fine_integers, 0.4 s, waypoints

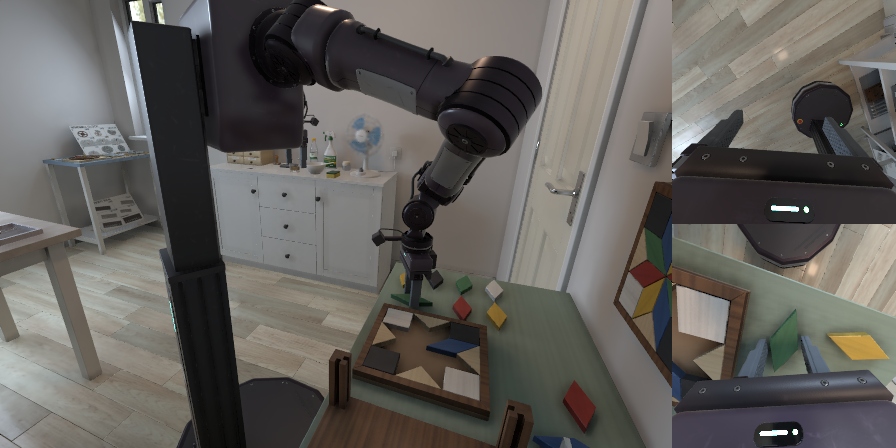R 318 -275 19, 0 0 -100, 53 85 0, 46. L 339 366 244, 0 0 -100, 0 -100 0, 110. Base. Camera -201 -740 442, 51 79 -34, 84 -54 1
31750,-27529,1935,8707,30168,8,4565,33908,36559,24399,31403,0,-28,11000,0,0,0

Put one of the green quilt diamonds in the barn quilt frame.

31747,-27592,2098,8708,30156,25,3317,33910,36575,24391,31407,2,-8,11000,0,0,0
